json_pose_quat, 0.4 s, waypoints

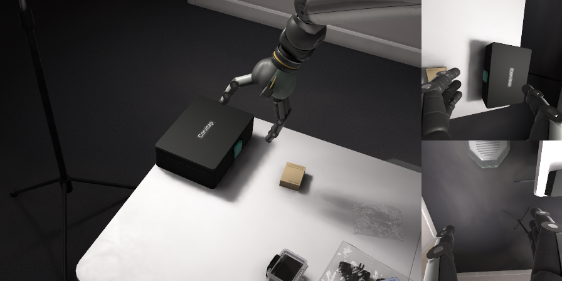R 560 8 457, 0 0 -100, 0 100 0, 126, tips 0 -75 145, 23 74 147, 0 74 147, -23 74 147. L 416 518 166, 34 20 -92, 94 -2 35, 107, tips 0 63 145, 23 -62 146, 0 -62 146, -23 -62 146. Camera 121 1362 943, 30 -65 -69, -90 -44 3
{"right": {"position": [0.560, 0.008, 0.457], "rotation": [0.001, 0.000, -1.000, 0.001], "gripper": 0.126, "thumb": [0.000, -0.075, 0.145], "index": [0.023, 0.074, 0.147], "middle": [0.000, 0.074, 0.147], "ring": [-0.023, 0.074, 0.147]}, "left": {"position": [0.416, 0.518, 0.166], "rotation": [0.053, 0.686, 0.699, 0.195], "gripper": 0.107, "thumb": [0.000, 0.063, 0.145], "index": [0.023, -0.062, 0.146], "middle": [0.000, -0.062, 0.146], "ring": [-0.023, -0.062, 0.146]}}

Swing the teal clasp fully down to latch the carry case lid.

{"done": true}
